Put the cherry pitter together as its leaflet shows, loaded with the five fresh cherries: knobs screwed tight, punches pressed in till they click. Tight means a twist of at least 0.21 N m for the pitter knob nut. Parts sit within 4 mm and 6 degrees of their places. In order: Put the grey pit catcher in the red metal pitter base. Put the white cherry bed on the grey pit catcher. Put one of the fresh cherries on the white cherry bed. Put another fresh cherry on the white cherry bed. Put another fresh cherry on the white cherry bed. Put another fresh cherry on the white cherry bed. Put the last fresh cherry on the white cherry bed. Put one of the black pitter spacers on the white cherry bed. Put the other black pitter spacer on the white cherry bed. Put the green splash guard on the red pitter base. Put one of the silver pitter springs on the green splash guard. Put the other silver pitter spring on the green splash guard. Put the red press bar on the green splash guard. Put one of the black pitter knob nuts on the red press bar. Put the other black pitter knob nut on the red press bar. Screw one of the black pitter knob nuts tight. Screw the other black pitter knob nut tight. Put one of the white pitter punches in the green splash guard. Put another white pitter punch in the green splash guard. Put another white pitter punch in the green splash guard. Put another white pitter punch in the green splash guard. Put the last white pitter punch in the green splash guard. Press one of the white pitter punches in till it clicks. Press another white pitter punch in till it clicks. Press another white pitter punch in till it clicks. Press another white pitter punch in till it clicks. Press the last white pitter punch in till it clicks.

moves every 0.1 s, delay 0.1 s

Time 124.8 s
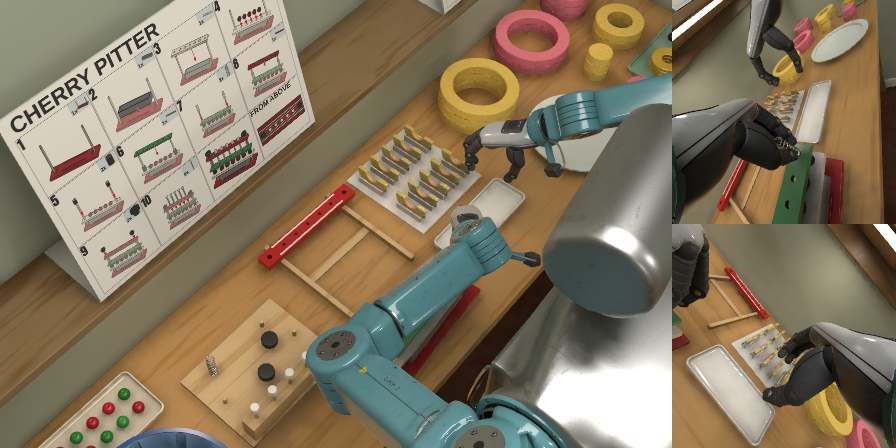C555 R574810503494600503411493546053t515513625i524580626m506581626e666736485 L559815462499600507509507401005t515464624i524445626m506443625e508768383

hold
hold
Lt501494498i499504499m500502499
Lt501500500i500501500m500501500
L500499500t500501500i500499500m500499500
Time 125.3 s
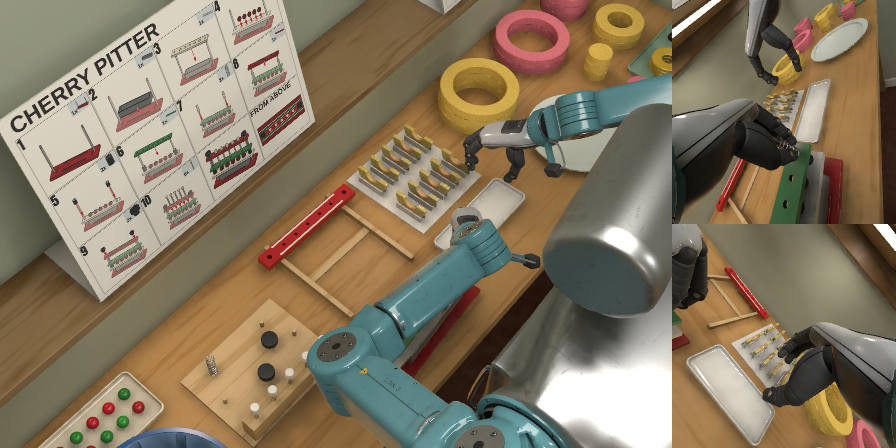C555 R574810503494600503411493546053t515513625i524580626m506581626e666736485 L559816462499600507509507401005t515465624i524445626m506443625e509768382

Lt500501500i500498500m500498500
Lt500502500i500498500m500497500
Lt500502500i500497500m500497500
Lt500508500i499489499m500491500
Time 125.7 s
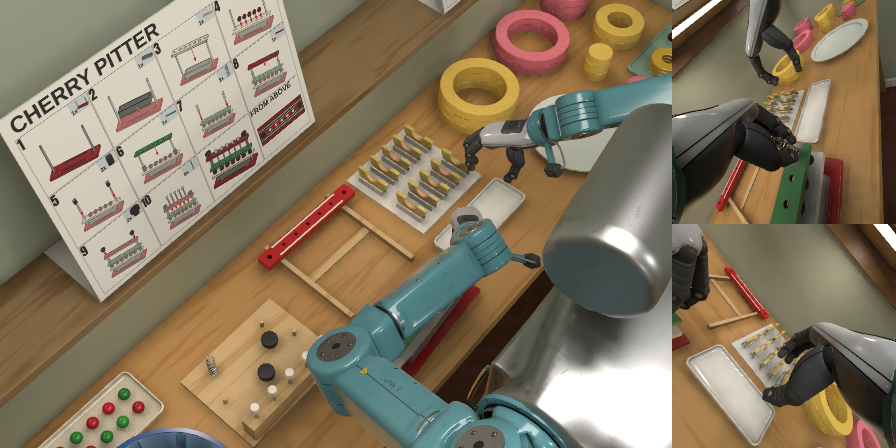C555 R574810503494600503411493546053t515513625i524580626m506581626e666736485 L559815462499600507509507401010t515467625i524443626m506441625e509768382

Lt500506500i500490499m500493500
Li500493499m501495500
Lt500501500
hold
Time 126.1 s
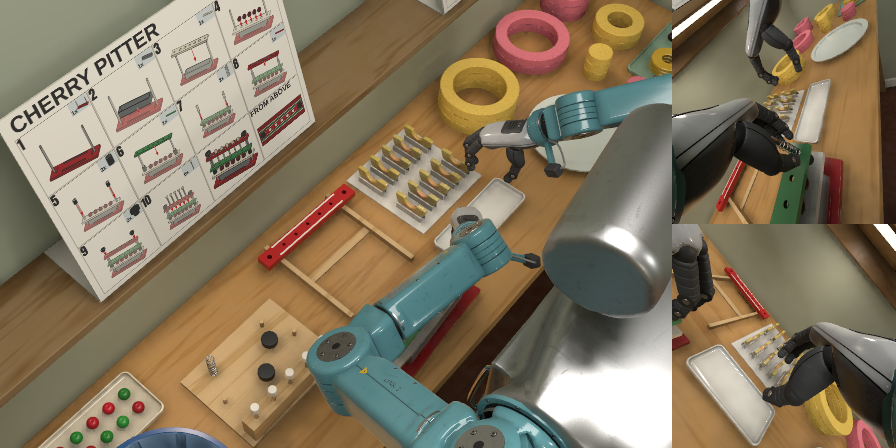C555 R574810503494600503411493546053t515513625i524580626m506581626e666736485 L559815462499600507509507401024t515473625i524433625m506434625e509768382

hold
L500499500
L500498500
L500491500
L500481500
L497477500
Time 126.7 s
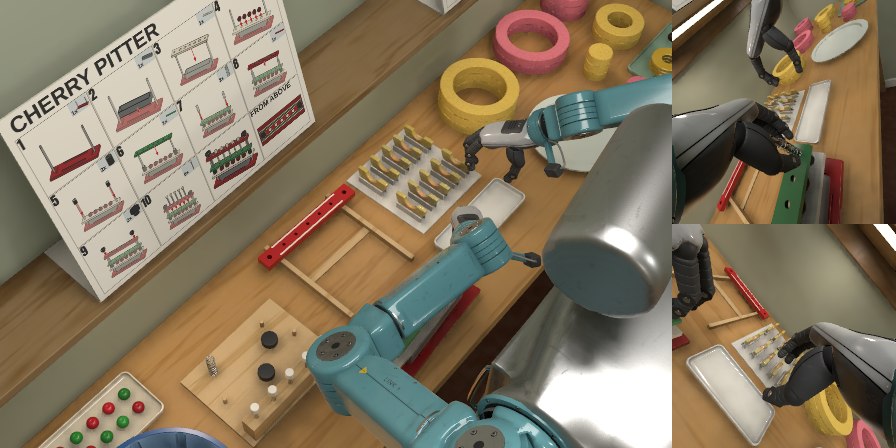C555 R574810503494600503411493546053t515513625i524580626m506581626e666736485 L559814462500600507509507401024t515473625i524433625m507434625e508767383

L492480501
L480486501
L465492501
L452497500e472490482
